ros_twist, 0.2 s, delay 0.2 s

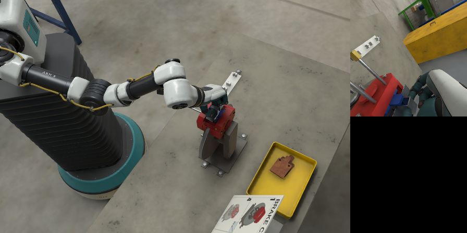R 688 -375 1041, 29 -22 -93, 65 76 2, 5, tips 17 32 107, 19 60 108, 7 45 63, -10 43 56, -22 42 51. Base. Camera 605 -937 1950, -5 53 -85, 99 -10 -13

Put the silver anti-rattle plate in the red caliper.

twist: {linear: {x: 0.000, y: 0.001, z: -0.010}, angular: {x: 0.02, y: 0.02, z: 0.00}}
gripper: {position: 0.000}
thumb: {thumb_x: 0.000, thumb_y: 0.000, thumb_z: 0.000}
index: {index_x: 0.000, index_y: 0.000, index_z: 0.000}
middle: {middle_x: 0.000, middle_y: 0.000, middle_z: 0.000}
ring: {ring_x: 0.000, ring_y: 0.000, ring_z: 0.000}
little: {little_x: 0.000, little_y: 0.000, little_z: 0.000}
cmd_vel: {linear: {x: 0.000, y: 0.000}, angular: {z: 0.00}}
